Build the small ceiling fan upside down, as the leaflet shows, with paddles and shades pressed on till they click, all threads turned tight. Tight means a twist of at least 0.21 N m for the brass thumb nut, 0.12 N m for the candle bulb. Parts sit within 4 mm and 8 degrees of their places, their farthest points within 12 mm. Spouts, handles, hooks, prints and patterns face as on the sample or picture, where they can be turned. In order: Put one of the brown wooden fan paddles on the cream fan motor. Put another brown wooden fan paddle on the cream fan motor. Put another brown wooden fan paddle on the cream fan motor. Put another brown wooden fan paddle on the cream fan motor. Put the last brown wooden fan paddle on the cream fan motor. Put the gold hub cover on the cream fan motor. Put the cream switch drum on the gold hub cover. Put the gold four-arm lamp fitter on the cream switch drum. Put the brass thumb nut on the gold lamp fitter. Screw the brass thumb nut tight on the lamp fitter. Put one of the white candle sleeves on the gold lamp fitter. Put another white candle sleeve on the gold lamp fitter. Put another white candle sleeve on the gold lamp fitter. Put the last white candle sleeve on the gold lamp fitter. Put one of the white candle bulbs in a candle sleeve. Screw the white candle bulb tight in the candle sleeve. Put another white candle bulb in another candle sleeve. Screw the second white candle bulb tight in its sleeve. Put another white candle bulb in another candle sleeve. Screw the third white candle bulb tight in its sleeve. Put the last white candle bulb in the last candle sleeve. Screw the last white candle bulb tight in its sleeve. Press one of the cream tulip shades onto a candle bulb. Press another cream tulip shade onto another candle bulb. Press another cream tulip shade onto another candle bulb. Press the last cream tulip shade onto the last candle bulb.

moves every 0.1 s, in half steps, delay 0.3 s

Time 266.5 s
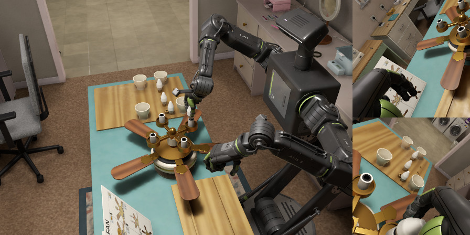C539 R507736553496600499476500597025t515525624i525565626m506567625r490543556l478542551e531662596 L530714447500600501592500461049t515485624i524422625m506421626r491460566l478461560e616695419

R496506500500492498500t500499500i500501500m500501500
R496504500500488500500t500498500i500502500m500502500
R496504500500478500500t499496500i500504500m500504500
R496504500500446500500t500493500i500509500m500508500r500498502l500499502
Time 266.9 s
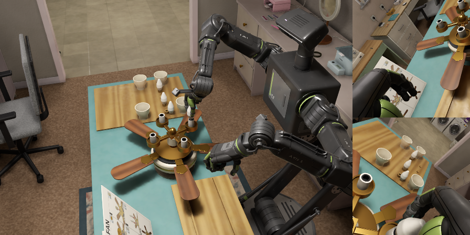C539 R508736553497600499475500597026t515525624i525565626m506567625r490543556l478542551e531662596 L530714447500600501592500461049t515485624i524422625m506421626r491460566l478461560e616695419

R496504502500414500500i499508500m500508500r500499504l501497503e514474556
R498502502498400500500t500498500m500503500r500497505l501498505
R498502502500396498500i499501499r500499506l500499503
R498502500500396498500l500500502e514496592
